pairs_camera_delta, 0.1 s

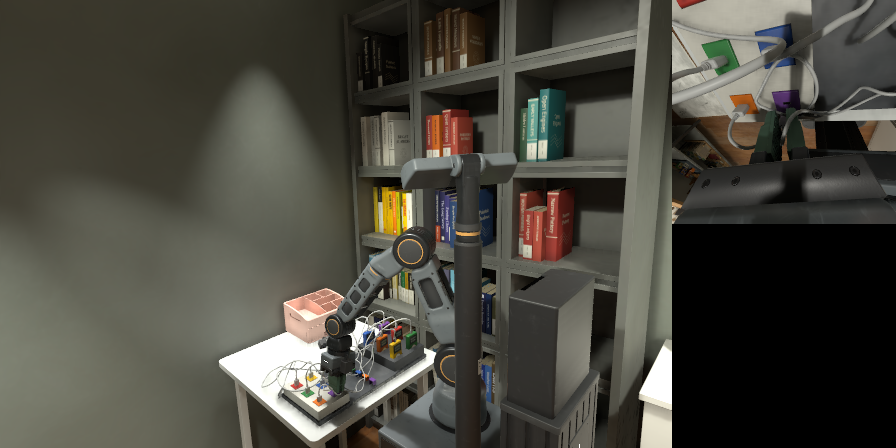R 2 487 1151, -6 100 6, 75 1 66, 10. Base. Camera 762, -6 -98 -18

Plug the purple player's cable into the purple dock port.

position x=-2 y=+0 z=+5 grip=-9 | base forward=+0 left=+0 turn_left=+0.0
